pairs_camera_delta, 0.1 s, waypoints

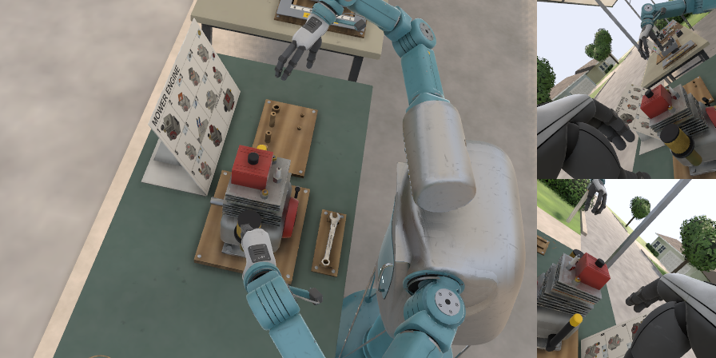R 71 -279 1519, -28 73 62, -63 35 -70, 96, tips 15 -12 123, 22 104 125, 4 106 125. L -29 151 1176, -16 27 95, 19 95 -24, 41, tips 15 -19 125, 21 -74 126, 4 -74 125. Base. Camera 2169, 9 -58 -81

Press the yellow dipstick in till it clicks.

R: position x=+12 y=-20 z=-2 rotation rx=-0.4 ry=-4.0 rz=-3.3 thumb thumb_x=+0 thumb_y=+0 thumb_z=+1 index index_x=+0 index_y=+2 index_z=-1 middle middle_x=+0 middle_y=+0 middle_z=+0 | L: position x=+0 y=+0 z=+1 rotation rx=-0.1 ry=-0.1 rz=-0.2 grip=+1 thumb thumb_x=+0 thumb_y=+0 thumb_z=+0 index index_x=+0 index_y=-1 index_z=+0 middle middle_x=-1 middle_y=-1 middle_z=+0 | base forward=+0 left=+0 turn_left=+0.0
